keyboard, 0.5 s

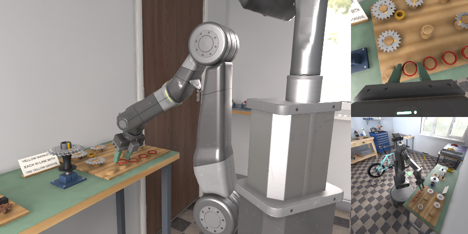R -207 342 941, -38 85 36, 70 1 72, 41. Base. Camera 381, 0 19 98, 100 0 0

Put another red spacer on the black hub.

> a56 r65 s39 i2 j2 x10
